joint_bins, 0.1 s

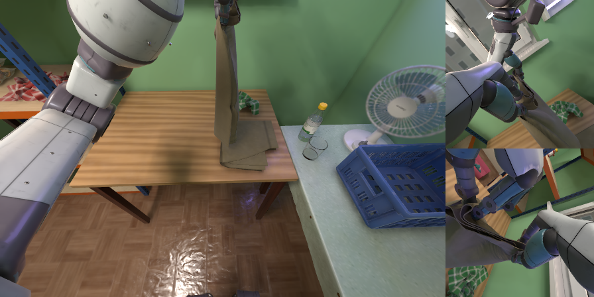R joints 133 31 -83 79 103 -62 -45, 874 -18 1289, 46 -4 -89, 9 100 0, 0, tips 25 44 155, 30 65 155, 11 61 155. L joints 101 19 -42 116 28 -109 48, 740 -4 1281, 37 -3 -93, -92 8 -37, 0, tips 22 -44 154, 31 -64 155, 5 -59 153. Torso joints 437. Base. Head 0 52. Camera 212 1 1385, 62 0 -78, 0 -100 0

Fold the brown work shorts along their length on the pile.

128 129 128 129 128 128 128 0 128 128 128 128 128 128 128 128 128 128 127 128 128 128 128 128 0 128 128 128 128 128 128 128 128 128 128 128 128 128 128 128
